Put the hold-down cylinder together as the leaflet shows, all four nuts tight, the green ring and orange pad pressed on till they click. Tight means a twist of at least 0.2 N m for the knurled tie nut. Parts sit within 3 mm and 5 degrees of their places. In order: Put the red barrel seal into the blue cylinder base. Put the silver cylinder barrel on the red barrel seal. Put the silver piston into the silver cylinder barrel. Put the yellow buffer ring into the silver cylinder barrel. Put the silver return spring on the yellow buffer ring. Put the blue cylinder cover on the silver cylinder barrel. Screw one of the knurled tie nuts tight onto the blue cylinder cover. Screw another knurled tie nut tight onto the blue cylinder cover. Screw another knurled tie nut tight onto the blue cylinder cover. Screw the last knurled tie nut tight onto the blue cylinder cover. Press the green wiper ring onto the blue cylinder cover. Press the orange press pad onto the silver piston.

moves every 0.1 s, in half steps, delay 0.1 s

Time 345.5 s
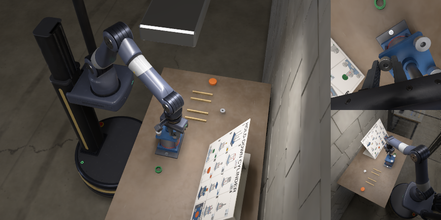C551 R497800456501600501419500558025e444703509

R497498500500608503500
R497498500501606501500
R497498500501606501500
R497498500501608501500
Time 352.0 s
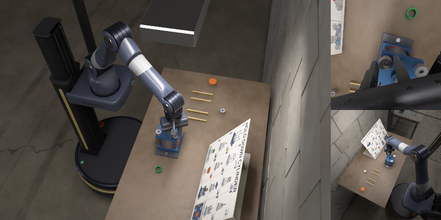C551 R497800456500600500405500468032e444703509

R497498500500498500500
R499498501500500500488
hold
hold
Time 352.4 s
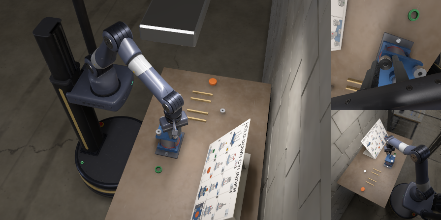C551 R497800456500600501406501465029e444703509

hold
R499500499500516500500
R499500499500558500500
R499500499499592501500
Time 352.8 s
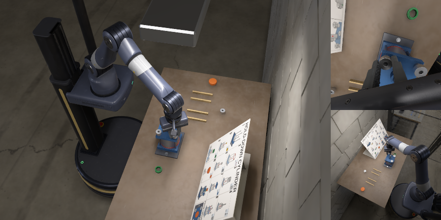C551 R497800456500600501403501475025e444703509

R497500500499604501500
R497500500500606500500
R497500500501608501500
R497500500501606501500
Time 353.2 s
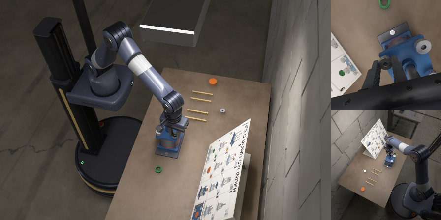C551 R497800456501600500413501550025e444703509

R497500500501606501500
R496498502501608501500
R496498502501608501500
R496498502501606501500
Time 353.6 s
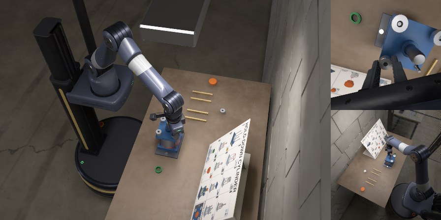C551 R497800456501600500476500597025e444703509

R496498502501606501500
R496498502501606501500
R496498502501608501500
R495498503503608500500
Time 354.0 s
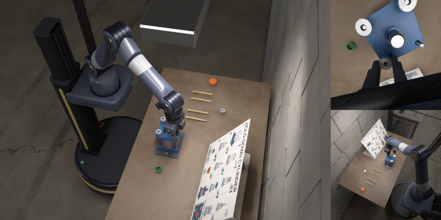C551 R497800456501600500553500585025e444703509

R496498504503608500500
R496498504501608501500
R496498504501606501500
R497498503503604500500
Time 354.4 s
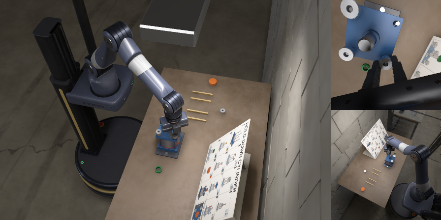C551 R497800456501600500598500520025e444703509

R497498503503606500500
R497498503501608501500
R499498504501606501500
R499498504501606501500
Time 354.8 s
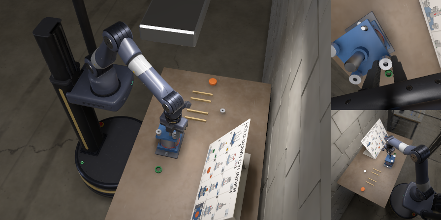C551 R497800456500600500583500444025e444703509

R499498504501606501500
R499498504501606501500
R500498503501608499500
R500498503501608499500
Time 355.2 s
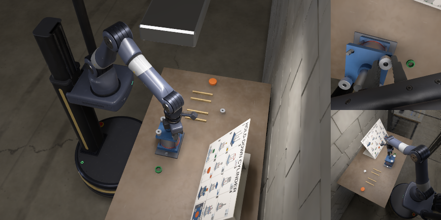C551 R497800456500600500518500402025e444703509

R500498503501606501500
R499498501501590501500
R499498501500548500500
hold
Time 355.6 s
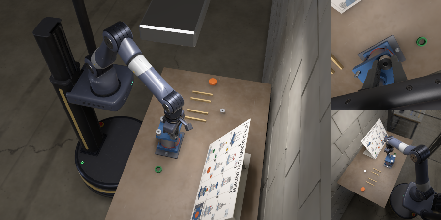C551 R497800456500600500450500413025e444703509

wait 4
R500500500
hold
hold
R500500500500500500510
R500500500500500500507
hold
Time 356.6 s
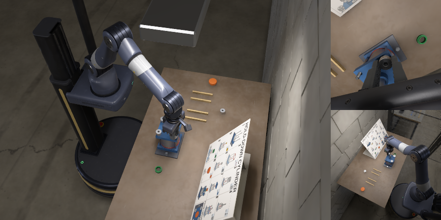C551 R497800456500600500449500414026e444703509

hold
R499498501500484500500
R499498501501442499500
R497498500500406497500
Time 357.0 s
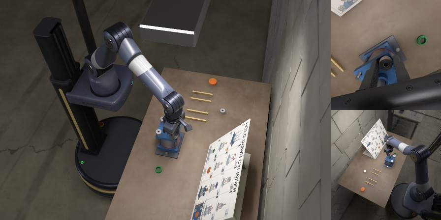C551 R497800456500600500453500412032e444703509

R497500500499394499500
R499498501499390499500
R499498501500392500500
R497498500500392500500
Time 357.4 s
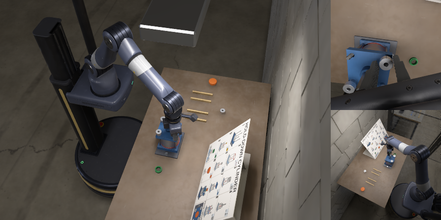C551 R497800456500600500527500404032e444703509

R499500501499390499500
R499500501499390499500
R499498501500392500500
R500498500500392500500
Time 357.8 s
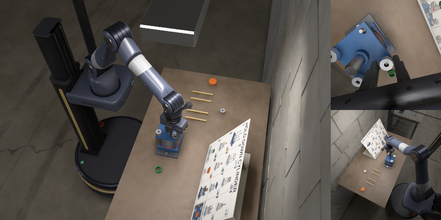C551 R497800456500600500589500454032e444703509

R500498500501390499500
R497500500501390499500
R497500500499390499500
R499498501499392499500
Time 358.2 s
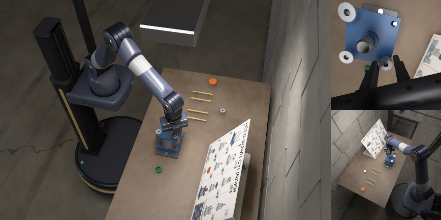C551 R497800456500600501594499534032e444703509

R499498501499390499500
R499498501500390500500
R499498501500390500500
R500500500499392499500
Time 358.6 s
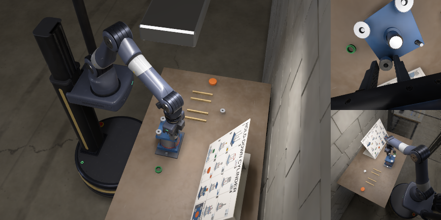C551 R497800456501600501548499587032e444703509

R497500500499392499500
R497498500500390500500
R499498501500390500500
R499500501499392499500
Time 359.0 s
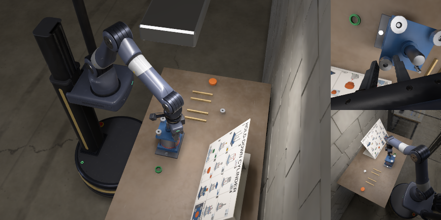C551 R497800456500600501459499591032e444703509

R499498501499392499500
R499498501499392499500
R500498500500390500500
R497498500500390500500
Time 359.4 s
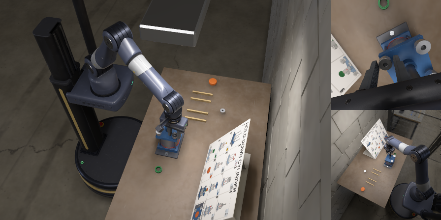C551 R497800456500600500406500533032e444703509

R497500500499390499500
R499500501500408497500
R500498500500450500500
hold
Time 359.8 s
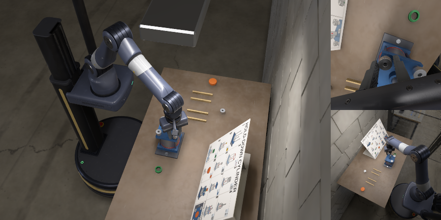C551 R497800456500600500410501457032e444703509

hold
R499500501501500499478
hold
hold
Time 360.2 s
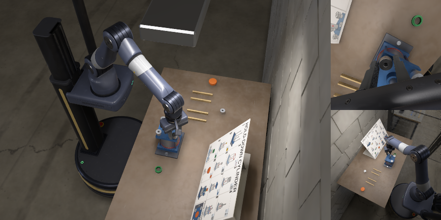C551 R497800456500600501413501451029e444703509

hold
R499498501500518500500
R499498501499560501500
R499498501499594501500
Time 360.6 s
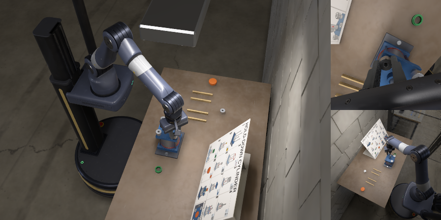C551 R497800456501600501412501453023e444703509

R497498500501608501500
R497498500501610501500
R497498500501610501500
R499498501501610501500
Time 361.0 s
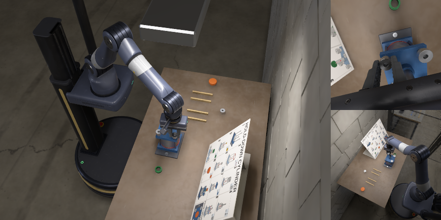C551 R497800456501600501402501519023e444703509

R499498501501610501500
R497498503501610501500
R496498502501610501500
R496498502503610503500
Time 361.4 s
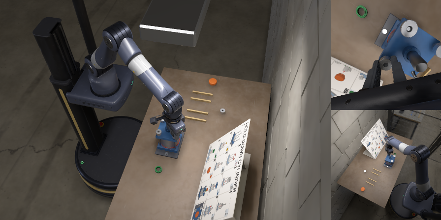C551 R497800456501600500457501590023e444703509

R496498502503610503500
R497498503503608500500
R497498503503610500500
R497498503503610500500
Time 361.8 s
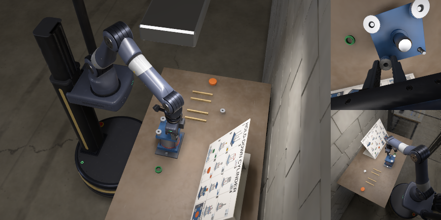C551 R497800456500600500536500593023e444703509

R497498503503610500500
R497498503503610500500
R497498503503608500500
R497498503503610500500
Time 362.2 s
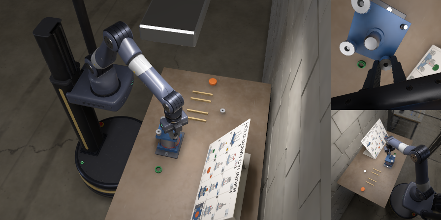C551 R497800456500600499593500537023e444703509

R497496503503610500500
R497496503503612500500
R497496503503610500500
R497496503503610500500
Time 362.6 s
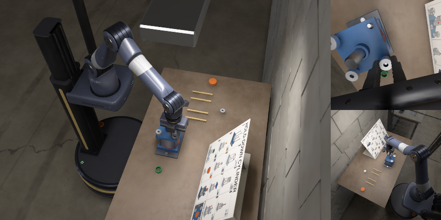C551 R497800456500600500590500457023e444703509

R499496501500610500500
R499496501500600500500
R499498501500468500500
hold
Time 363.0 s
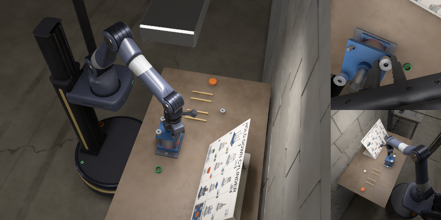C551 R497800456500600500535500406023e444703509

hold
hold
hold
R499498501500498500513
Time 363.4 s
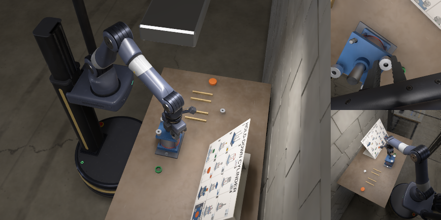C551 R497800456500600500560500420023e444703509

hold
hold
hold
hold
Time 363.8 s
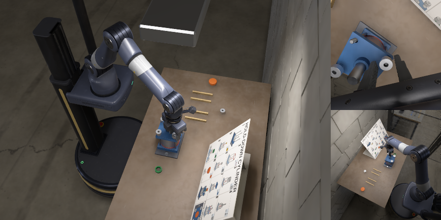C551 R497800456500600500561500421036e444703509

hold
R497482500
R497462500
R499442501
R499436501500498500500
R502448504
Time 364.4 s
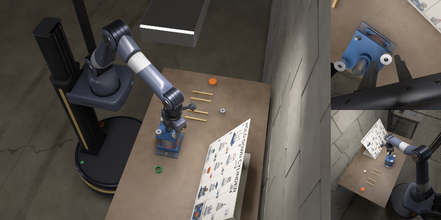C551 R497793456500600500561500421036e443701511

R505472507500496500514
R516486515500490500500
R529492528500482500500
R544502541500474500500
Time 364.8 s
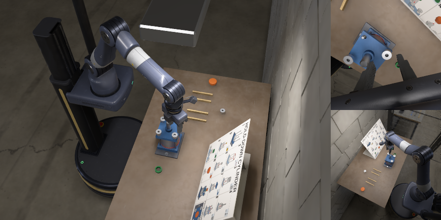C551 R498786457500600500563500422046e442700513

R556510552500468500500
R560518553501464499500
R557522550501464499500
R554526550500464500500
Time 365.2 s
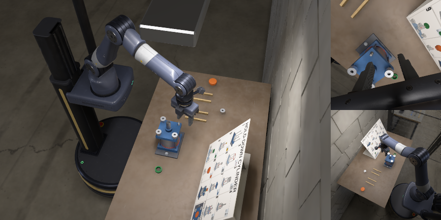C551 R510788468500600500580500440050e447701516

R553526549500464500500
R553526549500464500500
R551528548500464497500
R551530548500462497500
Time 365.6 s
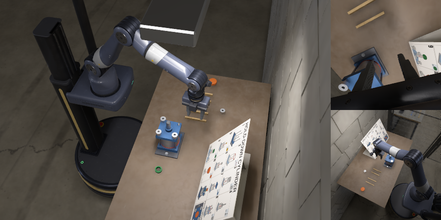C551 R522793478500600500593500464050e455705519

R551530548500462500500
R551532548500464500500
R551534548500464500500
R553536549501464499500
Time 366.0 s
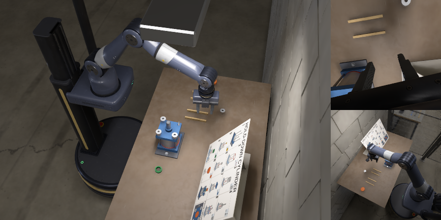C551 R533800489500600500600500491050e463710522

R554536548501464499500
R557540550499464499500
R556544552499464499500
R553544549501468499500
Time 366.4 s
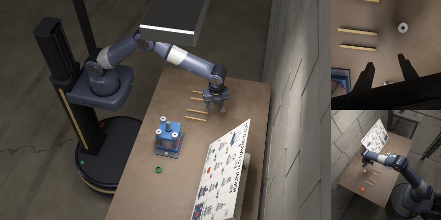C551 R546809500500600500598500519050e472718525

R547540544501474499500
R536534535500480497500
R524526524499486499500
R512514513
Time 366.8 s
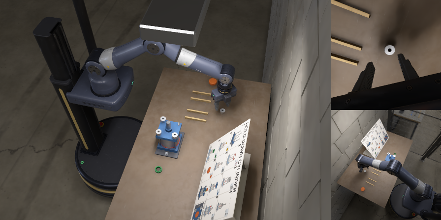C551 R555817508500600500593500537050e480728529

hold
R499498499501500499500
hold
hold
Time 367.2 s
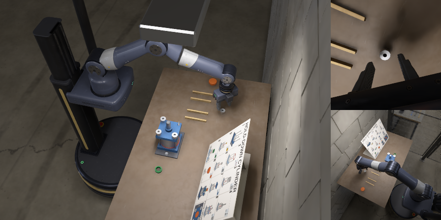C551 R558820511500600500591500541050e482730530

hold
hold
hold
R497498497
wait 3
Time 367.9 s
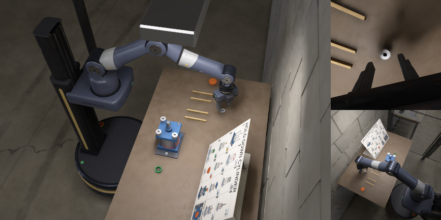C551 R558820511501600500591499541050e482730530

R496510502
R496520504
R496528504500500503500
R496532502
R496530502
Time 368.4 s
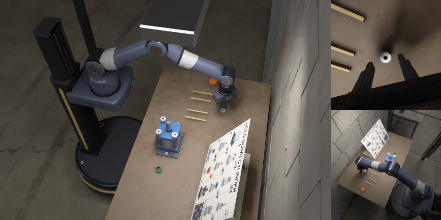C551 R558824511500600500591500541050e483732530

R496524502
R499518501
R500512500
R499504499
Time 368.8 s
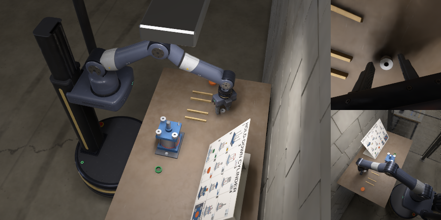C551 R557830512499600500591501541050e484734529

hold
hold
R500498500501500499462
hold
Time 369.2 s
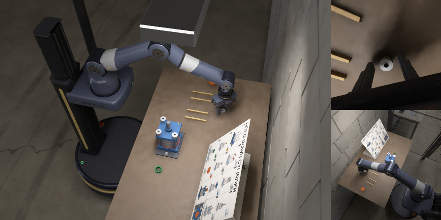C551 R557831511499600500591500541050e484735529

hold
hold
hold
hold
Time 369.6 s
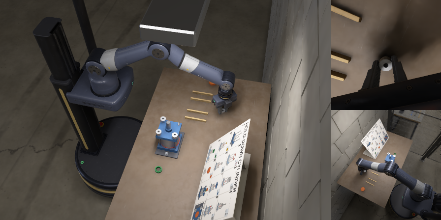C551 R558831511500600501591500541025e484735529

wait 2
R497482500
R496464499
R491440495499490499500
R482424490499480501500
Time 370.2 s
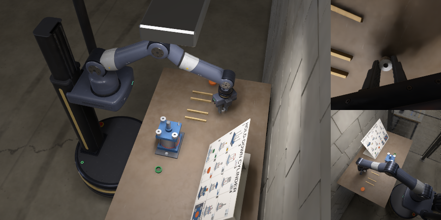C551 R558827511500600500591500541024e483733529

R466418478500472500500
R450424469500466500500
R440432463500462500500
R439444460500462503500
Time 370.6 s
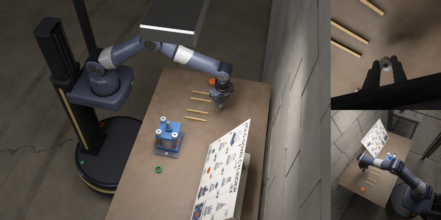C551 R551811507500600500581500559024e475721529

R439454460500462503500
R438458461500462500500
R437460460500462500500
R435464459500462500500
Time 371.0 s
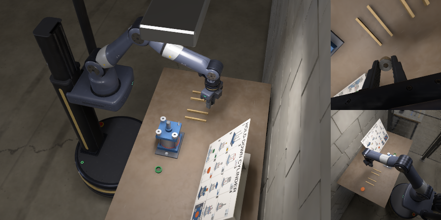C551 R540802500500600500563500577024e465710526

R432468456500462500500
R428468452499462501500
R420470448499462501500
R414474446500464500500
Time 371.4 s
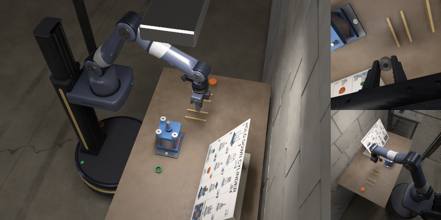C551 R523794489500600500535500594024e454703524

R419480447500472500500
R429488453499478501500
R444498464499486501500
R459504474500492500500
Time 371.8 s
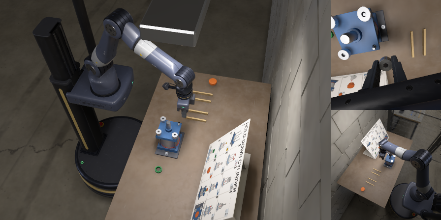C551 R507790477500600500514500599024e444697522

R478502486
hold
hold
hold
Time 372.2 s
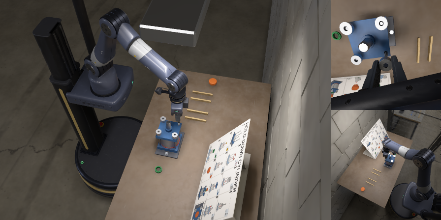C551 R501790474500600500510500599024e441696521

hold
hold
R499500501
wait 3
R500500500
R500504500500500503500
R500508500
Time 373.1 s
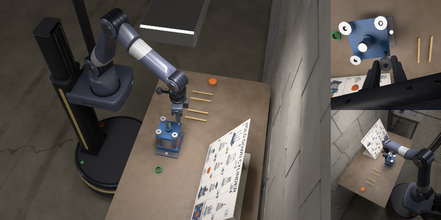C551 R501791474500600500510500599024e441696521

R500508500
R500508500
R499510501
R497510500
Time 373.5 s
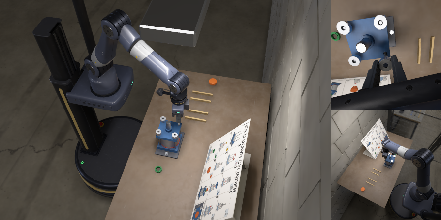C551 R502793474499600500510500599024e443697520

R497508500
R499508499
R499508501
R499510501
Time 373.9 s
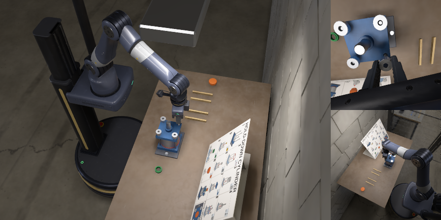C551 R502795474499600500510500599024e443698520

R499508501
R499508499
R499508499
R497510500
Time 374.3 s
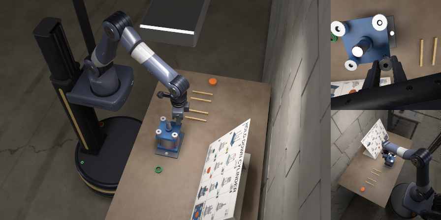C551 R502797474499600500510500599024e444698519

R499510501
R499508501
R499508501
R497506500
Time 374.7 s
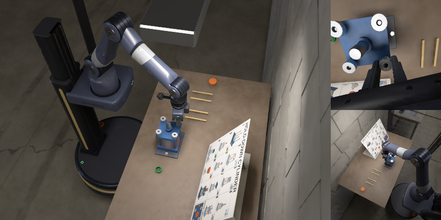C551 R502800474499600500510500599024e445699519

hold
hold
R499500501500542500500
R499500501500584500500
